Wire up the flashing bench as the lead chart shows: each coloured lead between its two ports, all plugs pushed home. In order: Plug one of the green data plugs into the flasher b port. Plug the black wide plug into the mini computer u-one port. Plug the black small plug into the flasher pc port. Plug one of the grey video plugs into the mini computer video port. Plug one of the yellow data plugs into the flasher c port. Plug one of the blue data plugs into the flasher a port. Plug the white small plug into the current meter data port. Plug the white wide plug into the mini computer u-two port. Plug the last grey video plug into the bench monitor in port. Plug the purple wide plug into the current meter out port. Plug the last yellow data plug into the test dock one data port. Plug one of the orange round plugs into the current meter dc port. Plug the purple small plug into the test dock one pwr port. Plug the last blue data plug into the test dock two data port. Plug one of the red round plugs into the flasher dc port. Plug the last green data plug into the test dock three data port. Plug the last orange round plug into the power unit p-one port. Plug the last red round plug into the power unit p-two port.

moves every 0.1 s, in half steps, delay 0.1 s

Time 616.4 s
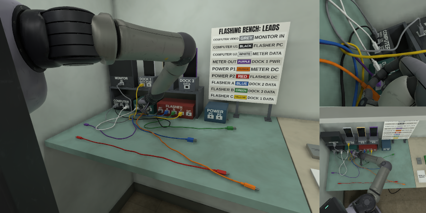C519 R480584471503592539430474567000t515529591i516545592m506538552r492537546e518504384

R478382466499494494500
R474374464497494495500t501511494i502490494
R473370462497492495500t501512494i502489493
R472372458498490492500t501514493i502487492
R460390442497486486500t502515491i503486490
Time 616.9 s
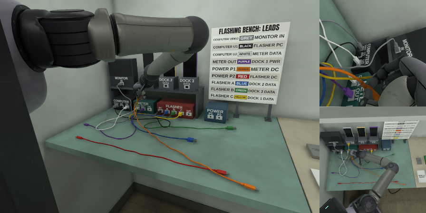C519 R476561465505592539427477564000t515529591i516545592m506538552r492537546e525496374

R448416423496480479500t502517490i503485489
R437460406496476475500i503484488
R436502403497472472500
R445552416497476477500t502517489
R460590437498482483500
